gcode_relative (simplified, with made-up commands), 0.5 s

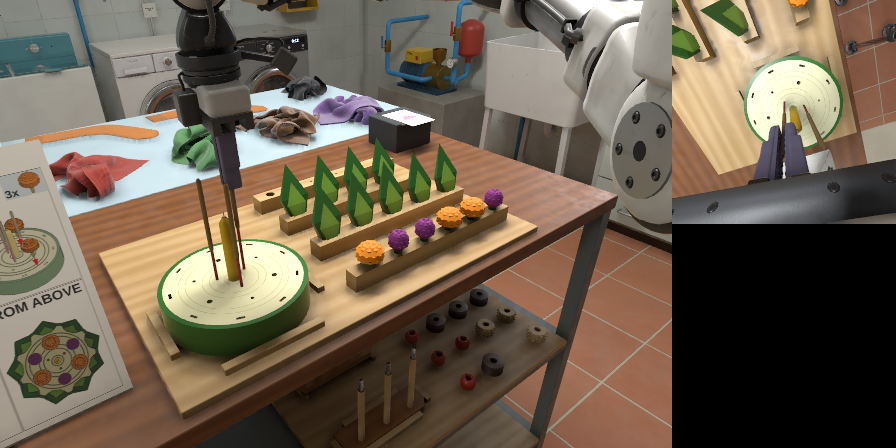R 672 162 1036, 0 -2 -100, -99 13 0, 5. Base. Camera 153 367 1273, 71 -50 -50, -59 -81 -3

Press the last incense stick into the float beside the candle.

G91 G1 X0.0 Y-0.3 Z-22.6 A0.0 B0.0 C0.0 S0.0
